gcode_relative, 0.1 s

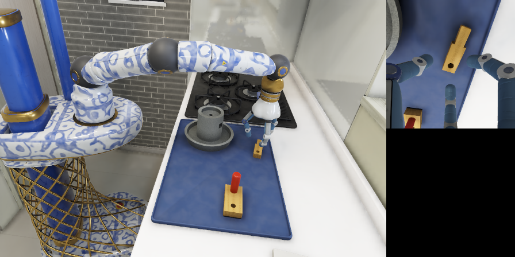R 631 -205 925, -1 0 -100, 80 -61 -1, 55, tips 0 -37 147, 30 17 146, -30 17 146. Base. Camera 259 -889 1429, 16 82 -55, 99 -16 5

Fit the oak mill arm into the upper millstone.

G91 G1 X2.3 Y-1.2 Z-6.9 A-0.1 B0.0 C2.8 S57.6
